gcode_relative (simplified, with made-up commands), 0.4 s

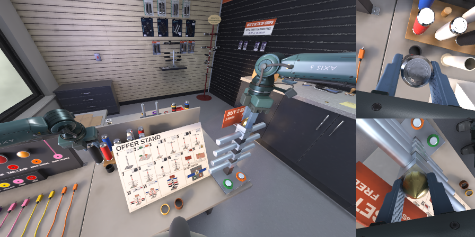R 499 -266 354, 0 0 -100, -99 11 0, 32. L 486 391 226, 38 16 -91, 39 -92 0, 36. Base. Head 1 34. Camera 118 1 626, 83 1 -56, 1 -100 0

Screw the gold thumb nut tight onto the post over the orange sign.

T1 G91 G1 X-0.3 Y-0.2 Z-0.2 A-0.2 B-0.2 C-29.4 S0.0
T2 G91 G1 X0.0 Y0.0 Z0.0 A0.0 B0.0 C0.0 S0.3
